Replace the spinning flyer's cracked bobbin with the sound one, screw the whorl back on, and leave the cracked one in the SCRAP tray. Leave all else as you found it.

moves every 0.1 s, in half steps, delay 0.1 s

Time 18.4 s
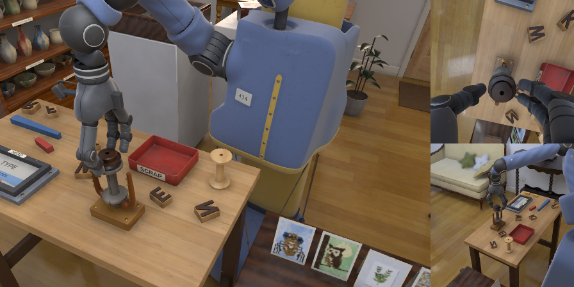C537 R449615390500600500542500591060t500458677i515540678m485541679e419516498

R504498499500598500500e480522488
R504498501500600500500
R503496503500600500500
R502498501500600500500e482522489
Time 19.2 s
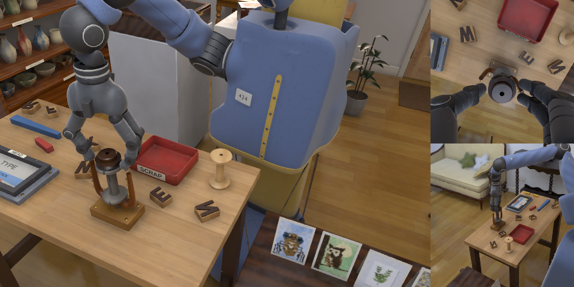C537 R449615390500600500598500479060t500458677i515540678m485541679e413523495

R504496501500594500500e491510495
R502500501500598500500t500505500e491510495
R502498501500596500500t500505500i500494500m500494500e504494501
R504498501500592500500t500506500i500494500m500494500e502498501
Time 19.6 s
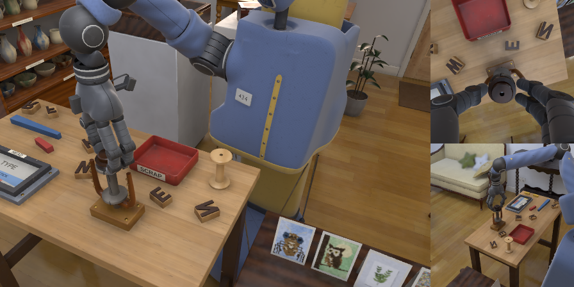C537 R449615390500600500554500416050t500463677i515535679m485535679e413522495

R504496501500544500500t500501500i500494500m500494500e489512495
R502498501500474500500i500494499m500499499
R502498499500424500500t500506498i500496498m500494498
R504498501500406500500t500514496i500492497m500490497e511488505
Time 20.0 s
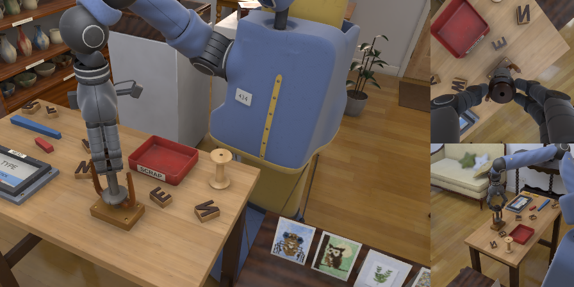C537 R449615390500600500537500407047t500463677i515531679m485533679e412523495

R504498501500402500500t500521494i500487496m500486496
R502496501500400500500t500521494m500486496e517482507
R504496501499400502500i500487497
R504496501499400502500e519480507
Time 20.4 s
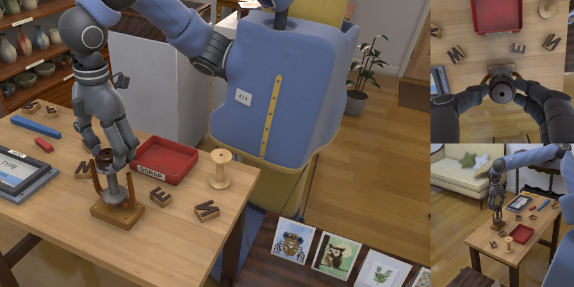C537 R449615390501600500592500461044t500465676i515530678m485532678e417518497

R504496499500400500500t500519495
R504496499500400500500e521480508
R504496499498398499500
R504496499498398499500e523478508
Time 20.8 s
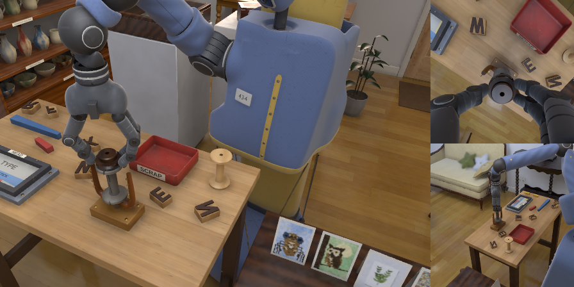C537 R449615390500600500595500532044t500465677i515530678m485532678e421514499

R504496499499396502500
R504496499499396502500
R504496499500396500500e525480507
R504496499498396499500
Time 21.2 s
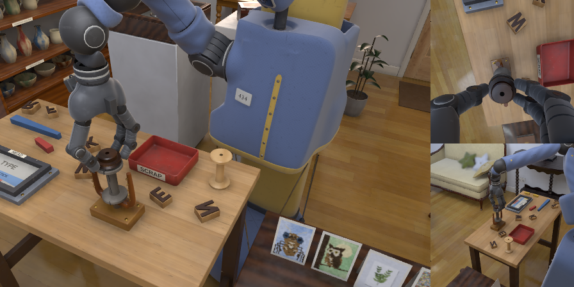C537 R449615390500600501547499588044t500465677i515530678m485532678e427508500

R506496500498396499500e528476510
R506496502500396500500
R506496500499396502500
R506496500498396499500
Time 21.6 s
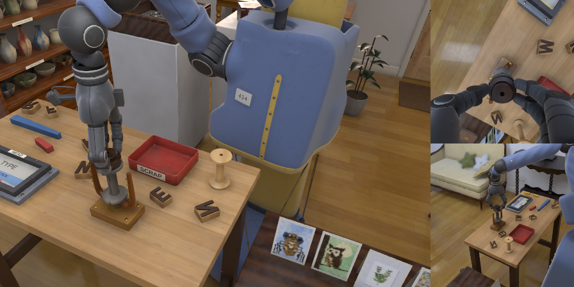C537 R449615390500600501474499596043t500465677i515531678m485532678e434503501

R506496502498396499500e533478509
R506496502500396500500
R506494502500396500500
R504496501498394499500i500485496
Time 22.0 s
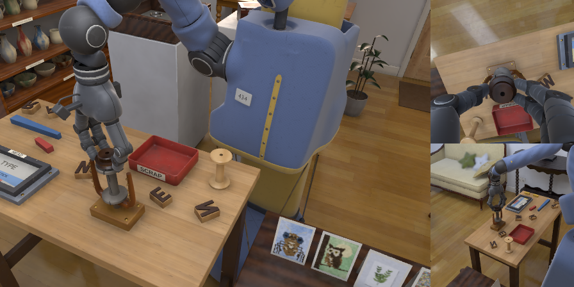C537 R449615390500600501414499552043t500466677i515531678m485532678e443498503

R504496501498392499500t500514496i500488497m500488498e538480505
R504496501500394500500t500506499i500495499m500495499
R504496501500400500500t500499500i500501500m500501500
R504496501500426500500t500498500i500502500m500502500
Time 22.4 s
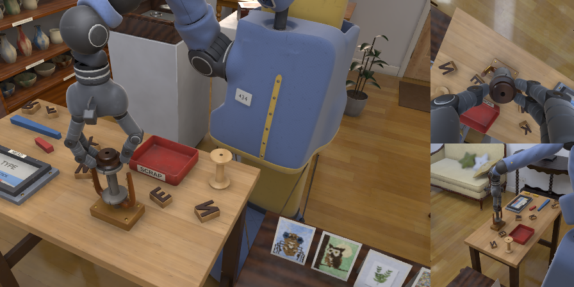C537 R449615390500600500403500478045t500465677i515532678m485533678e452493504

R502496501498464499500t500497500i500503500m500503500
Rt500496500i500504500m500503500
Rt500493500i500507500m500506500
Rt500495500m500504500
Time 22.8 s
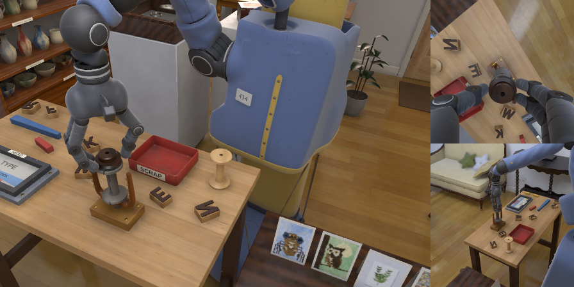C537 R449615390500600500411500454052t500461677i515536678m485537678e453493504

Rt500498500
R504498501500516500500e469516493
R504498501500558500500e412546490
R500498500500592500500e390560486
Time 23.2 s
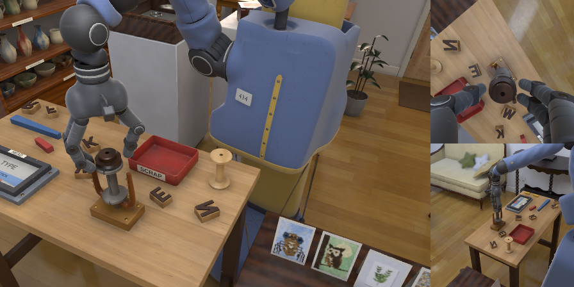C537 R450615390500600499407500463059t500458677i515541678m485540678e445496504

R499500502502604499500
R504496501502604499500
R508496500502604501500
R504496499500604500500
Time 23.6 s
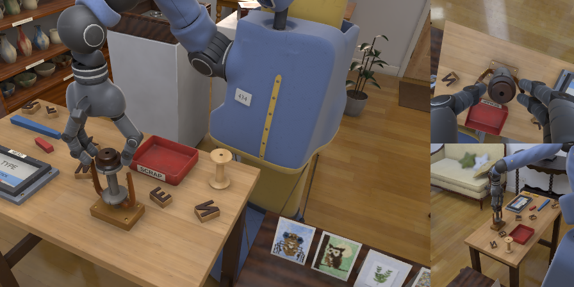C537 R449615390501600500407501536059t500458677i515541678m485540678e432505502

R502498501500604500500e466526488
R502500501500604500500
R504498501502604501500
R502498501502604501500e472526488
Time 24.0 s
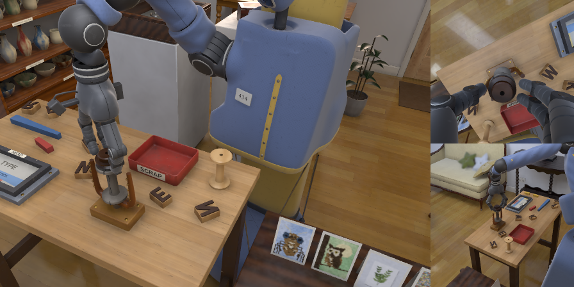C537 R449615390500600499457501590059t500458677i515541678m485540678e425510500

R504496501500604500500
R504498501500604500500
R502498501500602500500e476524489
R502498501500600500500
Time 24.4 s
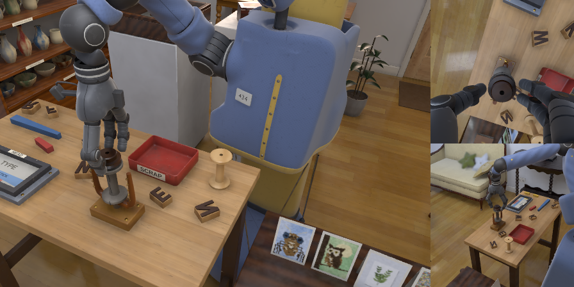C537 R449615390500600499531500595059t500458677i515541678m485540678e419515498

R504496499500600500500
R504498501502600501500e481524486
R502498501502600499500
R504496501500598500500e482520491
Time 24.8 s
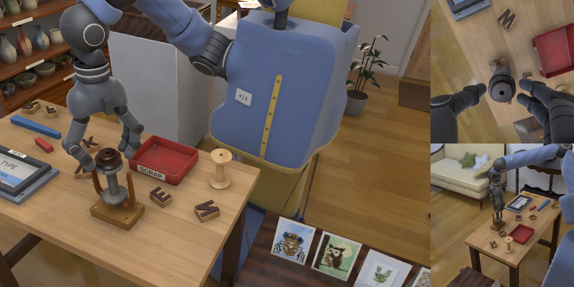C537 R449615390500600500587500550059t500458677i515541678m485540678e415520496

R502498501500598500500
R504498501500598500500e484520491
R502500501500596500500e501502498
R504498501500592500500t500503500i500497500m500497500e508492502
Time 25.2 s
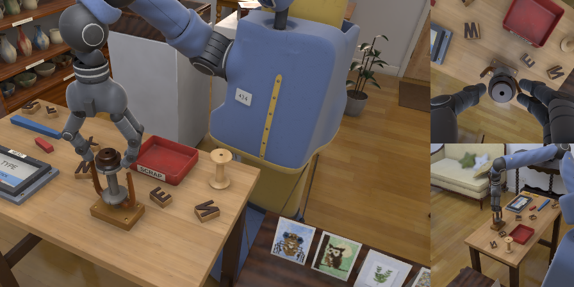C537 R449615390500600500598500481059t500458677i515541678m485540678e413522495

R506496502500594500500t500505500i500495500m500495500
R504496501500598500500t500505500i500495500m500495500e488516492
R500498500500598500500t500506500i500494500m500495500e501502498
R502498501500594500500t500506500i500494500m500495500e508492502
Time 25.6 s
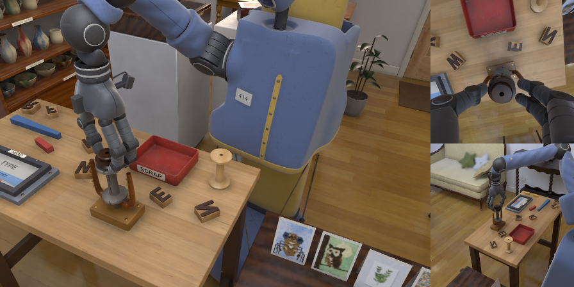C537 R449615390500600500562500422051t500462677i515537678m485536678e413522495

R506496500500578500500t500500499i500494500m500495500
R504496499500516500500i500494500m500499500e487514494
R502498501500450500500i500494500
R502498501500414500500t500505499i500498499m500497499
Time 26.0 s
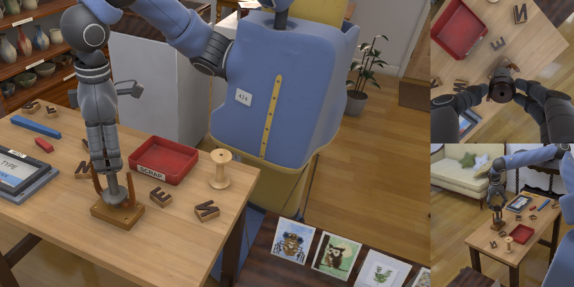C537 R449615390500600500535500407047t500462676i515531679m485533679e413522495

R504496501500404500500t500512498i500493498m500492498e512486508
R504498501500400500500t500519496i500488496m500487497
R504496501500400500500t500520495i500486496m500486496e516480509
R504496501500400500500
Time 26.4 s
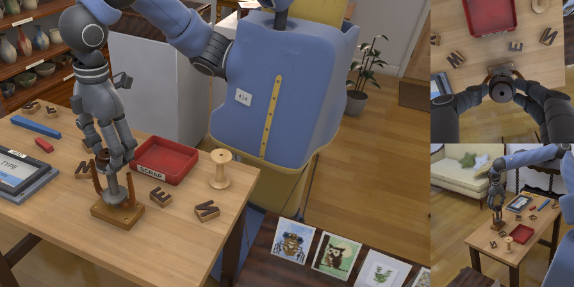C537 R449615390500600500587500451044t500464676i515530678m485531678e416519497

R504496501499400502500e519480507
R504496501499402502500
R504496499500400500500e521480508
R504496499500398500500
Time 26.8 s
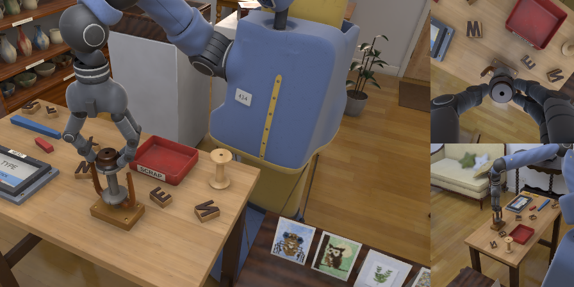C537 R449615390500600500599500512043t500465676i515530678m485531678e419515498

R504496499498396499500e522480510
R504496499498396499500
R504496501500396500500
R504496499500396500500e527478506
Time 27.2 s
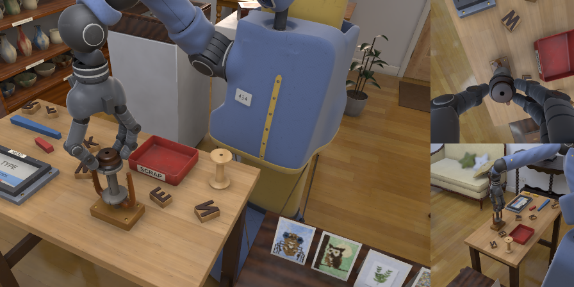C537 R449615390500600500564500577043t500465676i515530678m485531678e425510500

R504496499499396502500
R506496502498396501500
R506496502500396500500e529478506
R504496501500396500500
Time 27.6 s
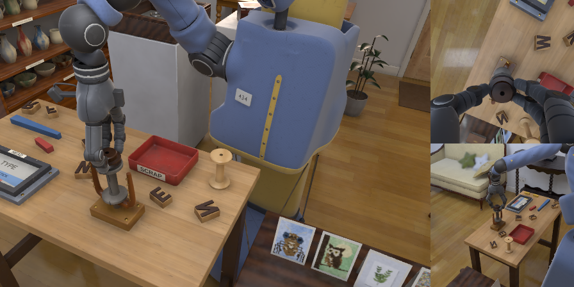C537 R449615390500600500485500599043t500465676i515530678m485531678e433504502

R506496500500396500500
R506496502500396500500e536476504
R504496501500396500500
R504496501498394499500
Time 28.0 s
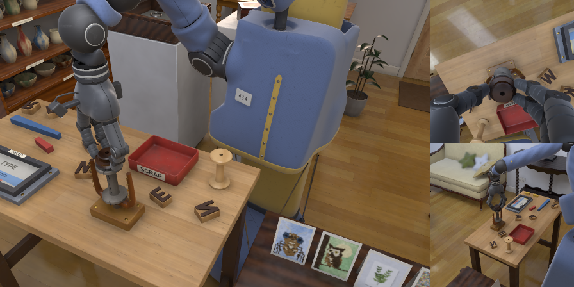C537 R449615390500600500421500561043t500465676i515531678m485531678e441498503

R504496501498392499500
R504496501500394500500e547478503
R504494499499398502500
R504492499499408502500
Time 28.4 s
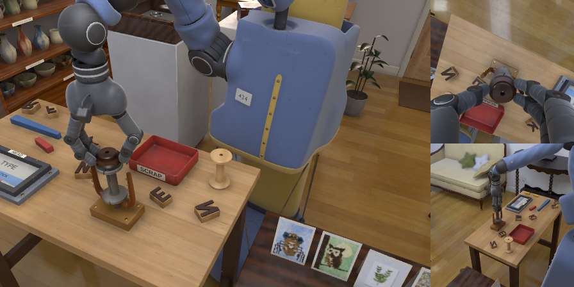C537 R449615390500600500401500488043t500466676i515531678m485532678e451494504

R504494501500442500500
R502498501500476500500e494502498
hold
hold
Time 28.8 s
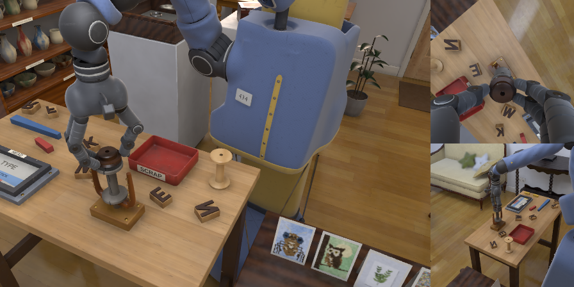C537 R449614390500600500411500454043t500465676i515531678m485532678e453493504

R504482501500502500500e487506503
R504466499e476508506
R507460496500508500500e473510501
R518462488500518500500e472516490
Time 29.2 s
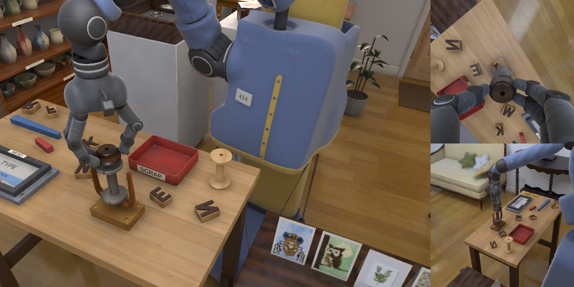C537 R449610390500600500411500455043t500465676i515531678m485532678e450494505

R542484470500526500500i500485495m500486497e457534461
R563504453500534500500e445552430
R572518443502536501500e446560412
R574518444502538501500e473550413
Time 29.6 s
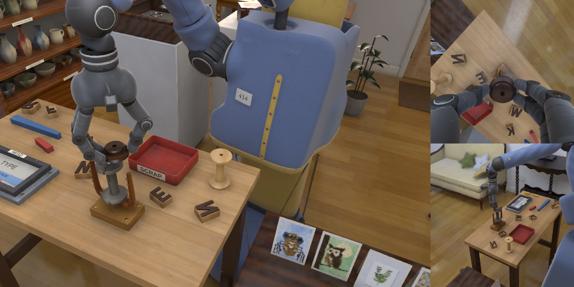C537 R459608383500600500403500475043t500465676i515531678m485532678e440503494

R570522449500536500500e496536424
R564526456500536500500e506530435
R555536461500536500500e500534440
R545546465500538500500e493538442
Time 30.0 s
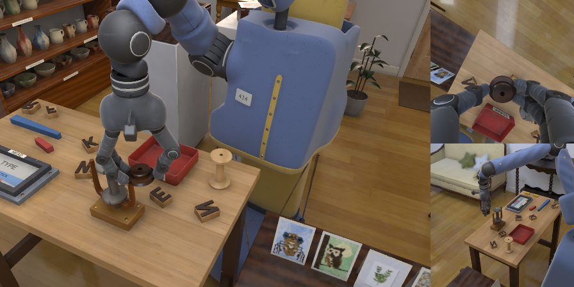C537 R472614373500600500400500501043t500465676i515531678m485532678e441509479

R535558470498538499500e484542448
R531566478498536499500
R523576486498536499500
R517584490500536500500
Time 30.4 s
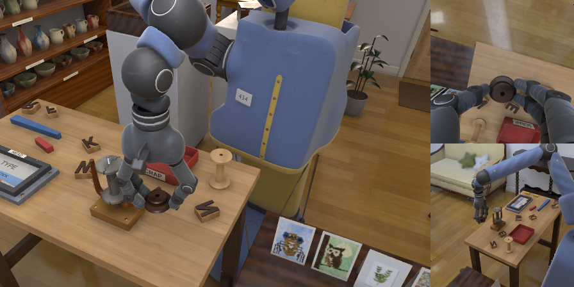C537 R479627367500600500404500528043t500465676i515531678m485532678e438518469

R510592494500536500500
R505594497498534499500
R502584501498526499500
R501568502500518500500e478540475
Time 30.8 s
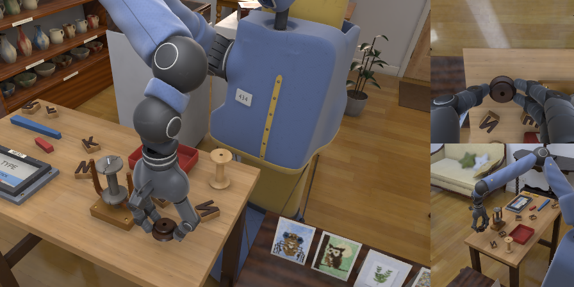C537 R481647366500600500414500551043t500465676i515531678m485532678e431530461

R503546503
R504526501t500513496i500489497m500490497
R504510501t500504499i500496499m500496499
Rt500499500i500501500m500501500
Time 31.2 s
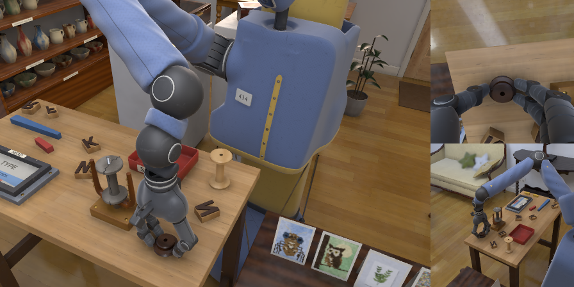C537 R481656366500600501417500556043t500465676i515531678m485532678e429533458

Rt500498500i500502500m500502500
Rt500497500i500503500m500504500
Ri500503500
Rt500498500
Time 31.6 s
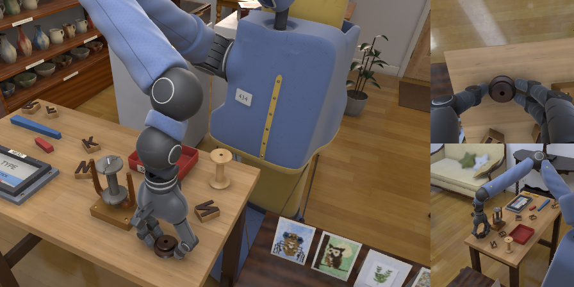C537 R481656366500600500417500556049t500462676i515533678m485534678e429533458

Rt500499500i500503500m500502500
Ri500503500m500502500
hold
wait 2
R502478501t500492500i500509500m500509500
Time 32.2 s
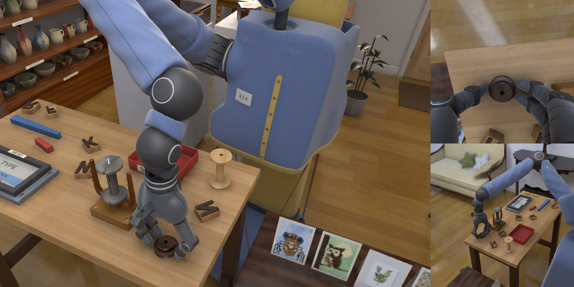C537 R481656366500600500417500556054t500461676i515537678m485537678e429533458

R502454501500502500500t500491500
R504422501498514499500i500508500m500508500
R504402501500528500500
R502390501500536500500
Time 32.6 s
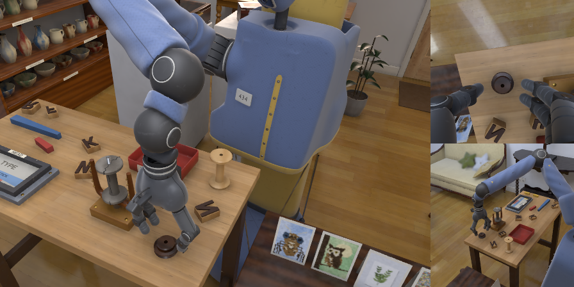C537 R481642366500600500423500564071t500452676i515546678m485546678e431528463

R502390501500538500500e526460526
R494396507502540501500e529456529
R489404511502540501500e539444538
R480418519502538501500e526452541
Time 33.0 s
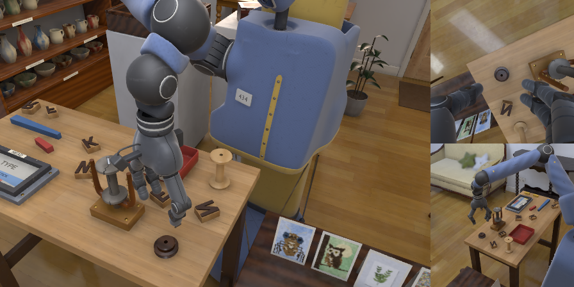C537 R479620367501600500445500583071t500452676i515546678m485546678e437517471

R472430527500538500500e509466542
R459450534500538500500e499472548
R449464542500540500500e491476554
R440480550502538501500e471490552
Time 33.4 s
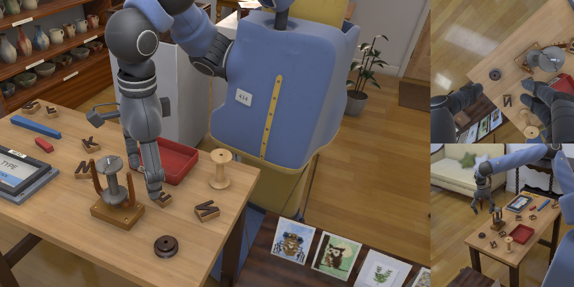C537 R470609374501600500470501595071t500452676i515546678m485546678e437510482

R430494557501538502500e450506552
R424502564501538502500e440514558
R424510564502538501500t500504500i500496500m500496500e439518560
R443528548500532500500t500505500i500495500m500495500e447524539
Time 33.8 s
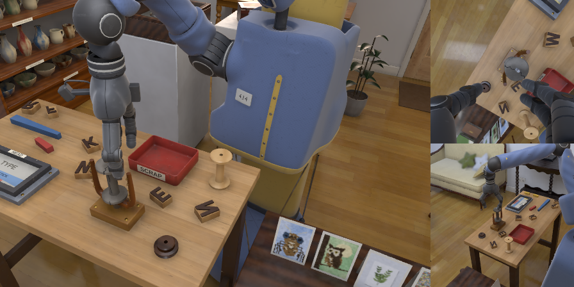C537 R454609386500600500498500600071t500452676i515546678m485546678e425512495

R467548528502524501500t500505500
R489550511t500505500i500495500m500495500
R499536504t500505500i500495500m500495500
R504516501499500502500t500505500i500495500m500495500
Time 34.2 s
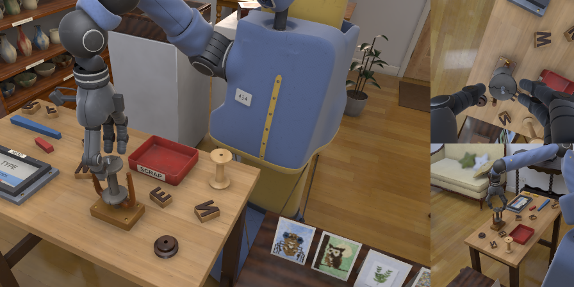C537 R449618390501600500509500600060t500458676i515541678m485541678e418517497

R504502501t500505500i500495500m500495500
Rt500505500i500495500m500495500
Rt500505500i500495500m500495500
R504494501t500499500i500499500m500495500
R504480501t500506499i500495499m500496499
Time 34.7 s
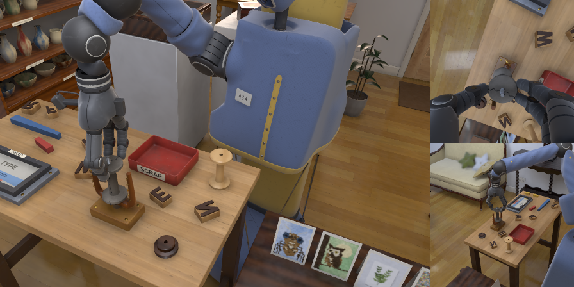C537 R449619390500600500509500600050t500463677i515535678m485535678e418517497

R504460501t500513497i500490498m500491498
R504436501t500520494i500486496m500488496e534466514
R502418501m500487497e559444521
R504410501t500519495i500485497m500486497e563444520
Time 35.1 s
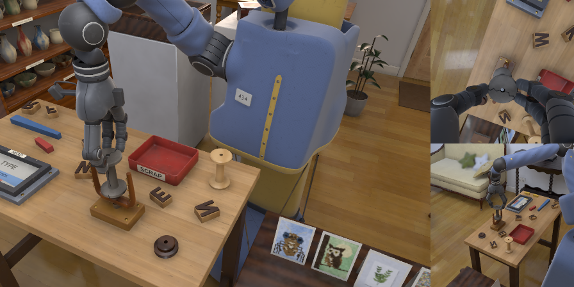C537 R449610390500600500509500600047t500464676i515534678m485534678e425510500

R504410501e554458515
R502412501e550466508
R503414503e547468509
R516434523e531474521
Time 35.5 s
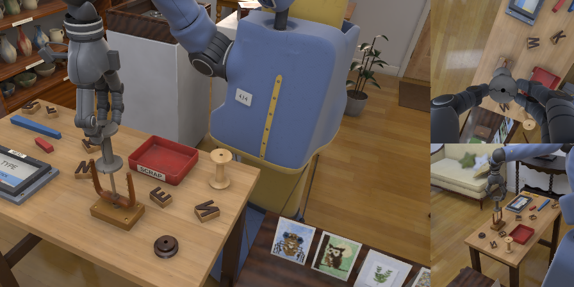C537 R449591390500600500509500600047t500465676i515535678m485534678e436502504

R528462547e508484540
R535504566e475500551
R539540575e450516552
R541558576e440526550
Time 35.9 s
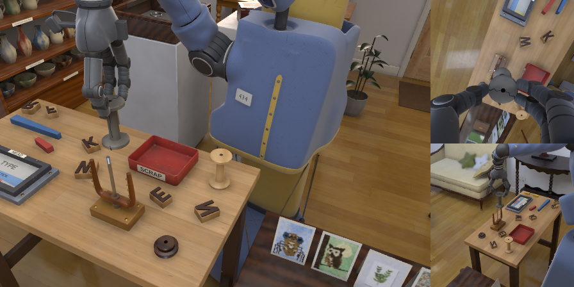C537 R454586399500600500509500600047t500465676i515535678m485534678e435500511

R541560574e441530546
R545560575e446530543
R545558577e449530540
R543558576e452530538
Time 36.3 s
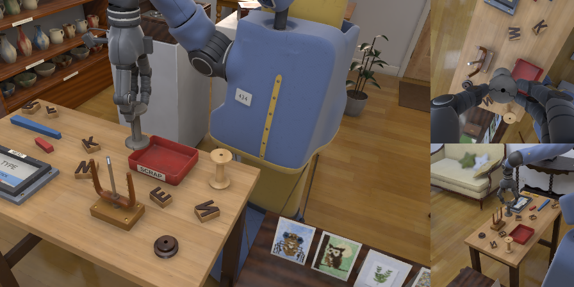C537 R462599415499600499509501600047t500465676i515535678m485534678e424505521

R543560576e449536533
R541560574e443544524
R537558569e450540517
R525552544e463530506
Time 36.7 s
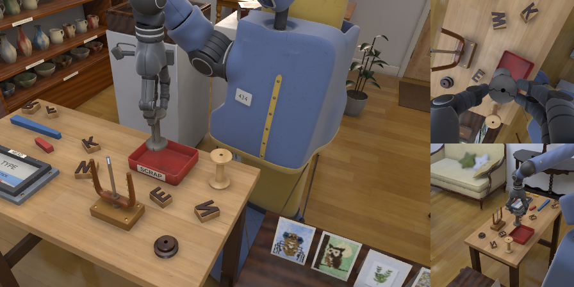C537 R471613433499600499509501600047t500465676i515535678m485534678e412513529

R515542521e476522497
R507524506
R504506501
hold
